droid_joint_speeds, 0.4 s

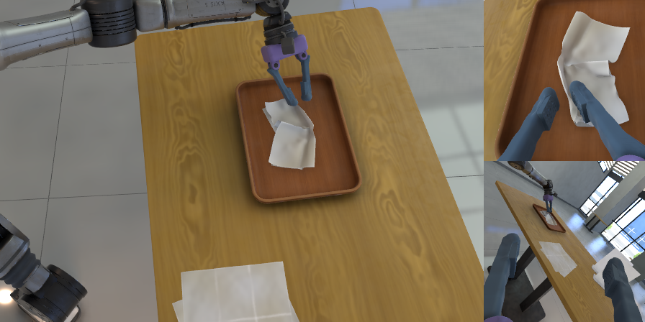R joints 24 31 -6 112 -67 75 -72, 440 -140 1023, 4 100 -7, 92 -1 40, 100. L joints 22 66 2 34 -76 79 -86, 439 744 802, 63 -36 -68, -48 -87 1, 16. Torso joints 162. Camera 787 62 1769, -31 42 -85, 81 59 0

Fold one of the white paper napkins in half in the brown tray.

[0.00, 0.00, 0.00, 0.00, 0.00, 0.00, 0.00, 0.00, -0.90, 0.11, 0.69, 0.75, 0.11, -0.25, 0.55, 0.60, 0.000]
